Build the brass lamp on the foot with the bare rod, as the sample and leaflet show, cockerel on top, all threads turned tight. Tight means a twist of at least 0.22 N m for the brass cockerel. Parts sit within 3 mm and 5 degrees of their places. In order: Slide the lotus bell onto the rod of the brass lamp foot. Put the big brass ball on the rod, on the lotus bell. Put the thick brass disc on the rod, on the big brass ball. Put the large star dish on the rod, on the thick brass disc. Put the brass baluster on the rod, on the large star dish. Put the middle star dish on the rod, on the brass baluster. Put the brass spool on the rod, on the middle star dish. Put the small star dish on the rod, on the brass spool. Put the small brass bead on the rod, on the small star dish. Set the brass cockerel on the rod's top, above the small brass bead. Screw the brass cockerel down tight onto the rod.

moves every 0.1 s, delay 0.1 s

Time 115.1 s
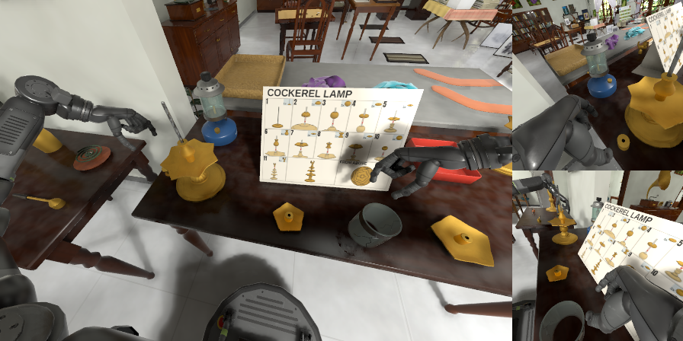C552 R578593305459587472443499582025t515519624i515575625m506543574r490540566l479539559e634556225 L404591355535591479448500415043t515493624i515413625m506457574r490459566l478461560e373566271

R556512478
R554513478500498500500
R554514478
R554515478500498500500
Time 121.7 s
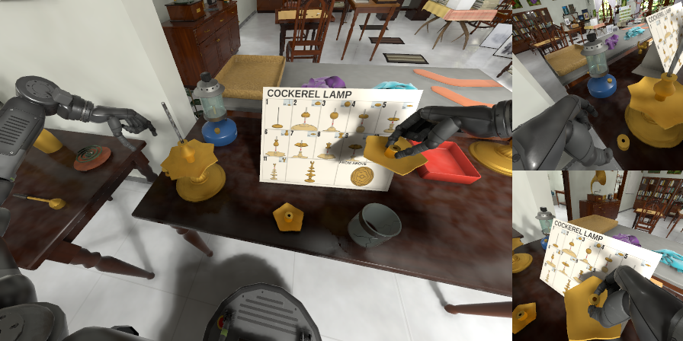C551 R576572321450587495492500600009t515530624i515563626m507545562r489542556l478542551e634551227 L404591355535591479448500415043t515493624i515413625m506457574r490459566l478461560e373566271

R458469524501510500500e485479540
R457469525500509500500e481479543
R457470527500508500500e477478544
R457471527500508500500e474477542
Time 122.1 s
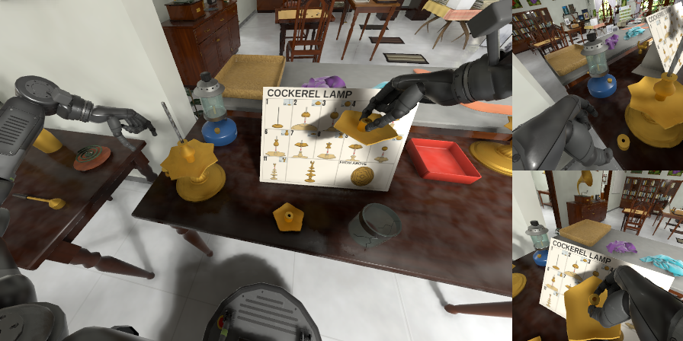C551 R559561331450587502505500600009t515530624i515563626m507545562r489542556l478542551e629544242 L404591355535591479448500415043t515493624i515413625m506457574r490459566l478461560e373566271

R458472528500507501500e470476541
R459473528501507501500
R458472529501506500500
R460475528501505500500
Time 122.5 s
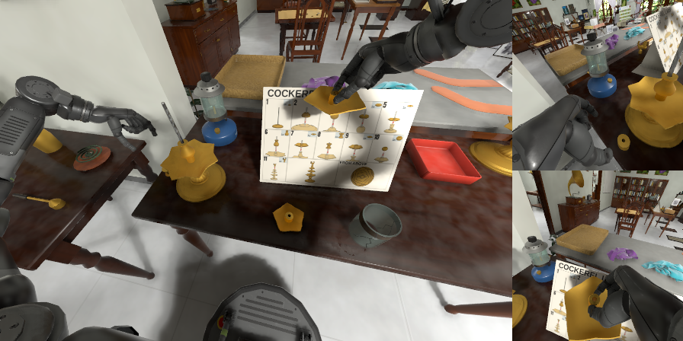C552 R542550343450586507514500599009t515530624i515563626m507545562r489542556l478542551e617534259 L404592355535591479448500415043t515493624i515413625m506457574r490459566l478461560e373566271

R462477527500504500500
R470482523500504500500
R477485518501503500500
R486489511
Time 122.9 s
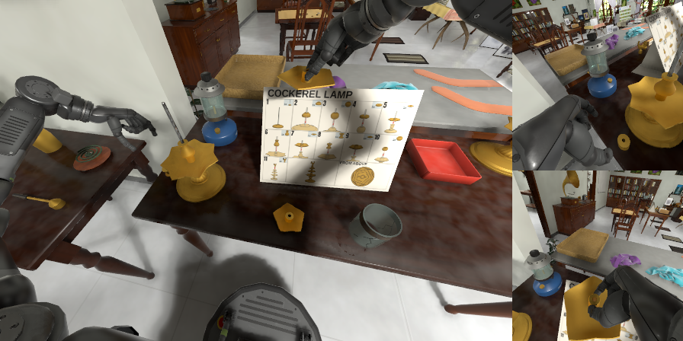C552 R528543353451587509519501598009t515530624i515563626m507545562r489542556l478542551e603528271 L405592355535591479448500415043t515493624i515413625m506457574r490459566l478461560e373566270

R494494504501501500500
hold
hold
hold
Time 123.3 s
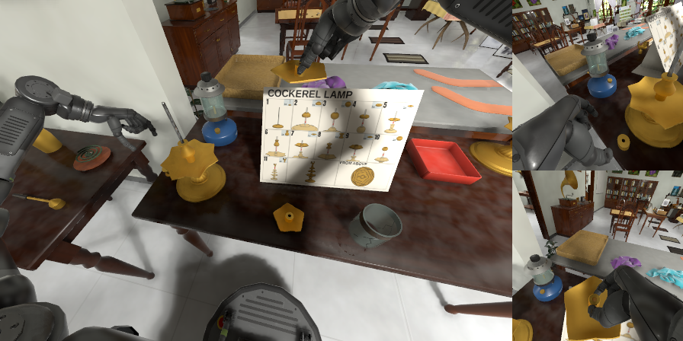C552 R525541356451587510521500598009t515530624i515563626m507545562r489542556l478542551e598526274 L405591355535591479448500415043t515493624i515413625m506457574r490459566l478461560e373566270

hold
hold
hold
R502498498
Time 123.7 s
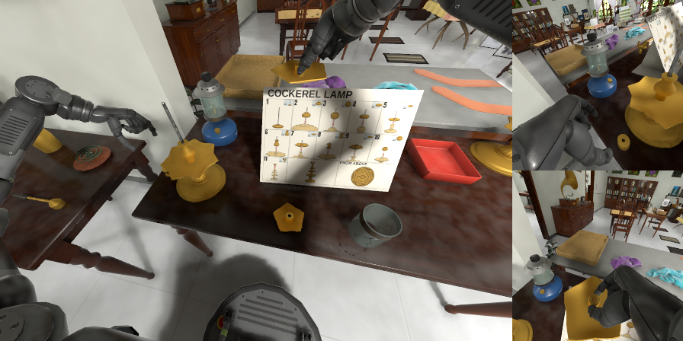C552 R525541356451587510521500598009t515530624i515563626m507545562r489542556l478542551e598526274 L404592355535591479448500415043t515493624i515413625m506457574r490459566l478461560e373566271

hold
hold
hold
hold
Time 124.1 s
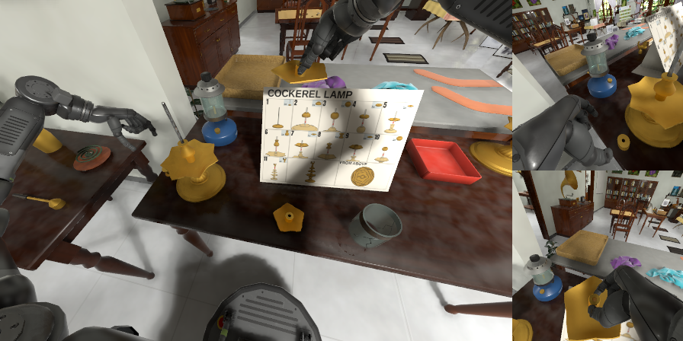C552 R525541355451587510521500598009t515530624i515563626m507545562r489542556l478542551e598526274 L405592355535591479448500415043t515493624i515413625m506457574r490459566l478461560e373566271

B500497506
B501491517
B502484531
B503477543
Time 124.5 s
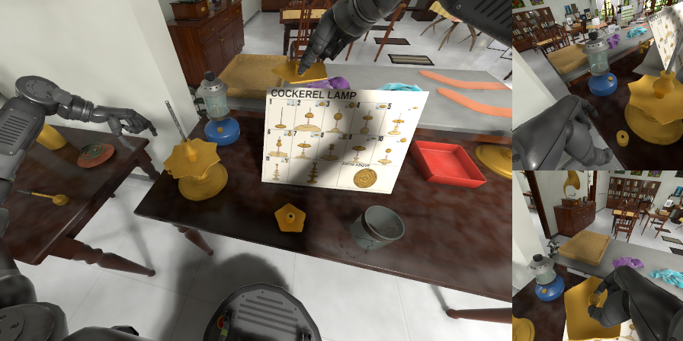C552 R525541355452587510521500598009t515530624i515563626m507545562r489542556l478542551e599526273 L405592355535591478448500415043t515493624i515413625m506457574r490459566l478461560e374566270

R503498498 B504472554
B505467564
B506463572
B506460577
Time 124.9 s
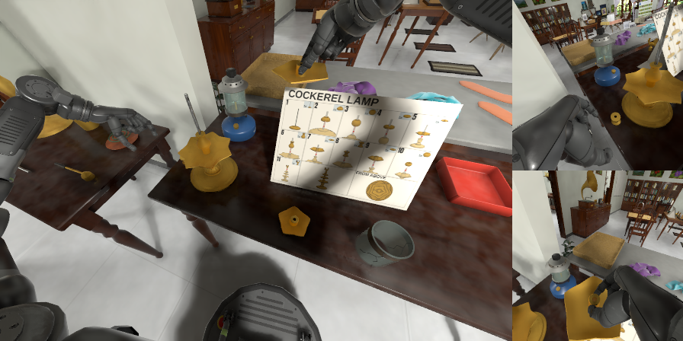C552 R526541355451587510521500598009t515530624i515563626m507545562r489542556l478542551e599526271 L405591355535591479448500415043t515493624i515413625m506457574r490459566l478461560e373566274

B506459580
B507458581
B507459581
B506461577
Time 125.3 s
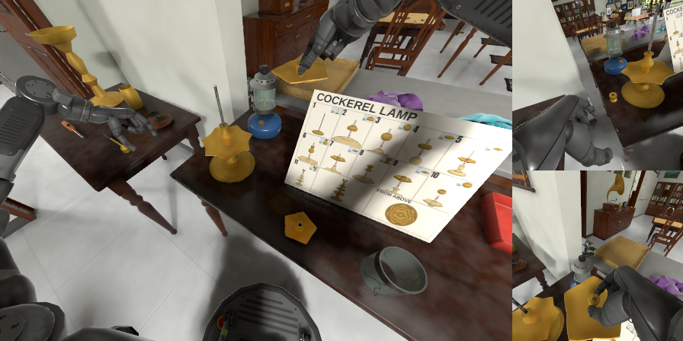C551 R525541356451587510520500598009t515530624i515563626m507545562r489542556l478542551e598526271 L405591355535591479448500415043t515493624i515413625m506457574r490459566l478461560e373566275

B505463572
B505467563
B504472554
B503478544
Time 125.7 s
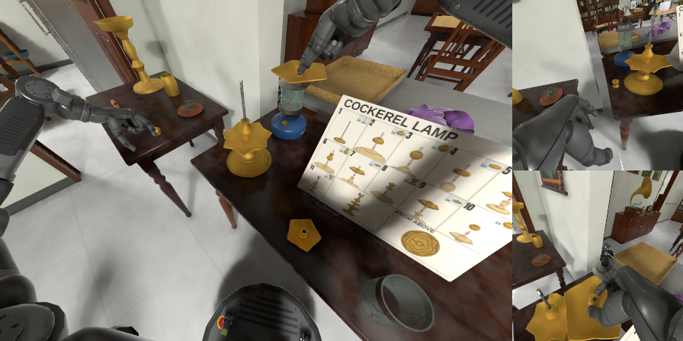C551 R525541356451587510521500598009t515530624i515563626m507545562r489542556l478542551e598526272 L404591355535591479448500415043t515493624i515413625m506457574r490459566l478461560e373566273

B502484532
B501490519
hold
hold
